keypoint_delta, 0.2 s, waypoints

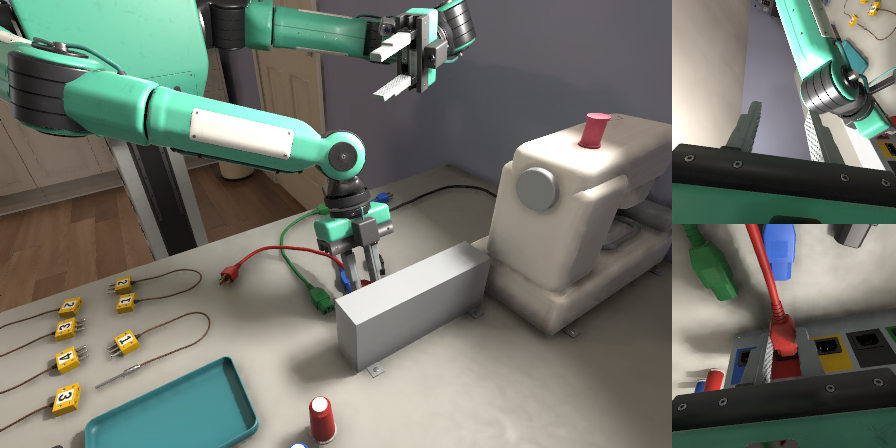R 26 402 445, 17 94 -29, 86 0 51, 26. L 61 112 570, -65 20 -73, 9 98 18, 48. Camera 466, -3 54 84, 100 5 0

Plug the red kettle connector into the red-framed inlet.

R502501495509500506493499496 L500500499499501502499501501
